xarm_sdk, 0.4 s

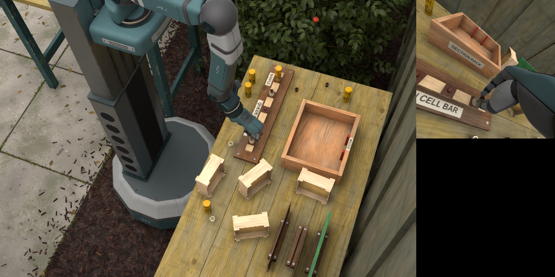R 477 -76 66, 0 1 -100, 97 -23 0, 1, tips 15 35 124, 16 59 125, 7 43 72. Camera 800 -906 1662, -25 42 -87, 92 39 -8
arm.set_servo_cartesian([477.1, -76.1, 66.2, -179.7, -0.5, 76.9])
arm.set_gripper_position(11)
arm.move_thumb(15.3, 34.8, 124.4)
arm.move_index(15.8, 59.0, 125.3)
arm.move_middle(6.7, 43.2, 71.8)

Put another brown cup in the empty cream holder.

arm.set_servo_cartesian([477.9, -75.4, 61.2, -179.9, -3.8, 72.3])
arm.set_gripper_position(0)
arm.move_thumb(15.6, 37.7, 123.6)
arm.move_index(16.0, 57.1, 124.7)
arm.move_middle(6.6, 43.2, 71.6)
